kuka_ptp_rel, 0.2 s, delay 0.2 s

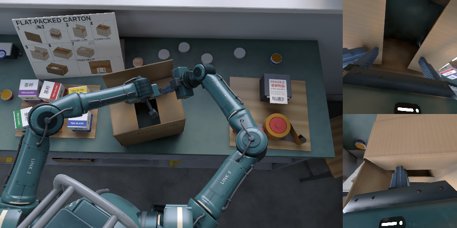R joints 93 42 -109 72 138 -61 -95, 554 -166 215, -1 64 -77, -95 -24 -19, 0. L joints 105 -11 -120 64 104 -68 86, 526 -78 211, 23 9 -97, -26 96 2, 110. Torso joints 491. Base. Camera 124 -194 1265, 30 0 -95, 2 -100 0

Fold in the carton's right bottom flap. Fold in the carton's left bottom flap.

R: PTP_REL {A1 1.63, A2 1.85, A3 0.05, A4 1.94, A5 0.09, A6 -2.35, A7 2.00}
L: PTP_REL {A1 0.05, A2 0.00, A3 0.00, A4 0.10, A5 -0.02, A6 0.01, A7 0.10}
